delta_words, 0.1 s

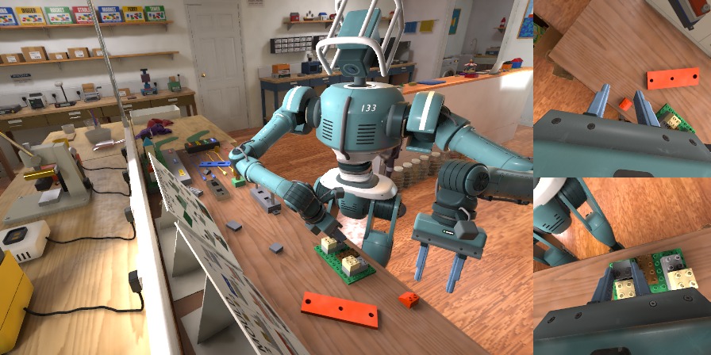R 179 523 649, 57 78 26, 43 0 -91, 30. L 307 442 392, -19 95 -26, -82 -1 57, 43. Base. Camera 583, -3 45 89, 100 6 0

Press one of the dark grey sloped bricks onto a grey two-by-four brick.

R left 4 down 5 near 1 tipleft 1 close 30 B500500500
